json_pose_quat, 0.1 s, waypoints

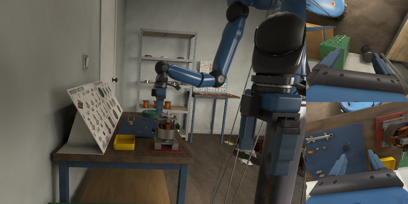R 475 -135 139, 1 0 -100, 2 100 0, 65. L 346 510 201, 0 0 -100, 0 100 0, 94. Base. Camera 589 849 350, -8 -98 -16, -100 7 6
{"right": {"position": [0.475, -0.135, 0.139], "rotation": [0.004, 0.009, 1.000, 0.000], "gripper": 0.065}, "left": {"position": [0.346, 0.510, 0.201], "rotation": [0.000, 0.000, -1.000, -0.001], "gripper": 0.094}, "base": [0.000, 0.000, 0.000]}

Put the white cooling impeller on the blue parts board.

{"right": {"position": [0.460, -0.033, 0.191], "rotation": [0.002, 0.009, 1.000, -0.002]}, "left": {"position": [0.345, 0.510, 0.200]}, "base": [0.000, 0.001, 0.001]}
